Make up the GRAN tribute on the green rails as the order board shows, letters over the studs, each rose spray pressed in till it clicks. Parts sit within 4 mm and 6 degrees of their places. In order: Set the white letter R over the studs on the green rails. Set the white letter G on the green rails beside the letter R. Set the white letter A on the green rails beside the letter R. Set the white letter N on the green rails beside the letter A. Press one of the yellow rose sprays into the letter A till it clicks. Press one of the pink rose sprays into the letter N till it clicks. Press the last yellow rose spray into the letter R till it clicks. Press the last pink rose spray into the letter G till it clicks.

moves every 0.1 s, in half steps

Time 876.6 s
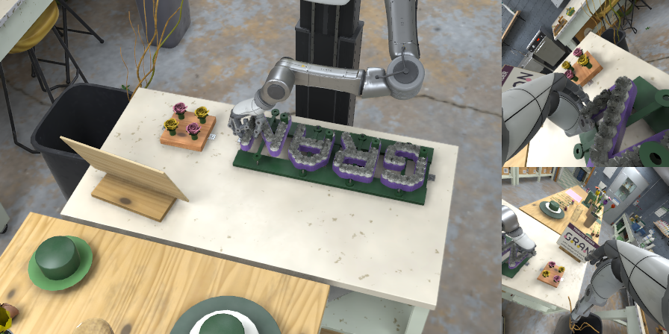C550 R436750642500600500461500408104t509490633i525612635m507613635r489613631e398714737 L479849576501599486595495470026t515472634i526430636m507429635r489454560e590795572

Lt500474492
Lt500474492
L504498498t500474492
Lt500475492
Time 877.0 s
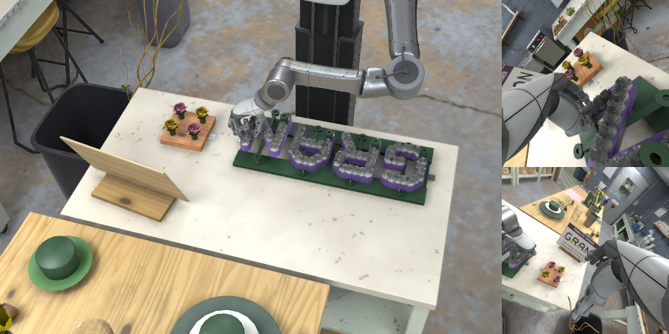C550 R436750642500600500461500408104t509490633i525612635m507613635r489613631e398714737 L479849576501599486595495470026t515472634i526430636m507429635r489454560e590795572

L502498498t500475492
Lt500475492
Lt500474491
Lt500474491
L504498502498498502500t500474491
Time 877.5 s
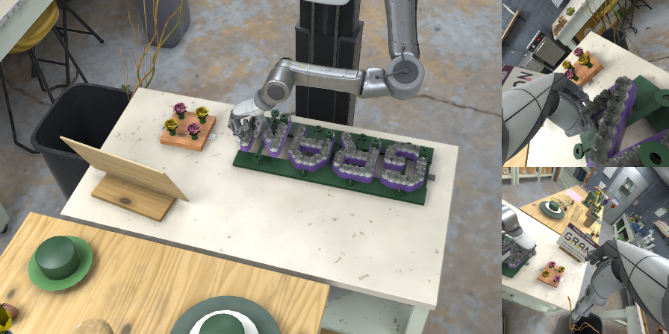C550 R436750642500600500461500408104t509490633i525612635m507613635r489613631e398714737 L479849575501599486595495470026t515471634i526430636m507429635r489454560e590795572

L504500504496498506500t500474491
L506502504496498506500t500474491i498514496
L504504502496498504500t500473491
L504506502t500473491
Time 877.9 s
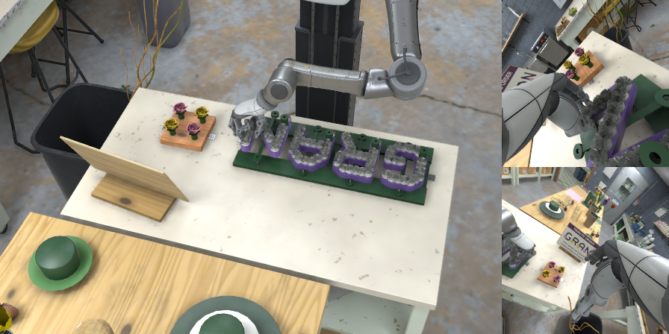C550 R436750642500600500461500408104t509490633i525612635m507613635r489613631e398714737 L479850575497599483596498472026t515471634i526430636m507429635r489454560e592798574

L502508502t500473491
L502512502t500474492
L502514502t500474492
L504518502t500474492
